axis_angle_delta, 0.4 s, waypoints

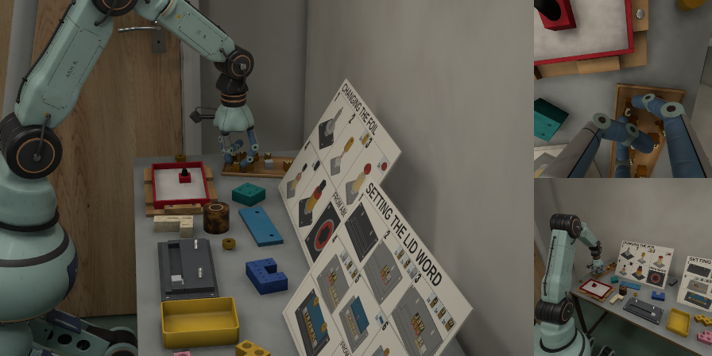R 420 141 34, 0 0 -100, 61 79 0, 33, tips 0 29 102, 20 11 147, -20 11 147. Base. Camera 183 -1805 901, 15 89 -42, 99 -16 1

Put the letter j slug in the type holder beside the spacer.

position: 0.0 0.0 0.0; gripper: 2.7; thumb: 0.0 0.0 -0.1; index: -0.6 -0.4 0.0; middle: 0.6 -0.3 -0.1
base: 0.0 0.0 0.0
